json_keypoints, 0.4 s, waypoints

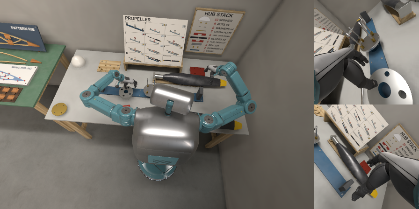R 452 -292 355, 0 0 -100, 97 26 0, 96, tips 15 -12 123, 21 106 124, 4 106 125. L 475 314 97, 0 0 -100, -37 93 -1, 63, tips 15 -7 124, 22 -86 125, 4 -85 126. Base. Camera -271 63 1199, 47 0 -88, 8 -100 4
{"right": {"points": [452.1, -292.8, 474.8, 395.9, -307.3, 354.8, 508.0, -277.5, 354.7], "thumb": [15.0, -12.0, 123.1], "index": [21.2, 105.6, 124.3], "middle": [4.0, 106.3, 125.3]}, "left": {"points": [474.6, 314.5, 217.1, 459.2, 352.5, 96.9, 490.3, 275.3, 97.3], "thumb": [14.6, -7.3, 124.1], "index": [21.5, -85.7, 125.4], "middle": [3.7, -85.3, 125.6]}, "base": [0.0, 0.0, 0.000]}

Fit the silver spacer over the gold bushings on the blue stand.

{"right": {"points": [452.0, -292.9, 474.9, 395.7, -307.5, 355.0, 507.8, -277.7, 354.9]}, "left": {"points": [472.8, 322.0, 204.8, 456.8, 360.5, 84.9, 489.2, 284.5, 84.7], "thumb": [14.6, -8.0, 124.7], "index": [21.3, -86.5, 125.0], "middle": [4.2, -86.1, 125.8]}}
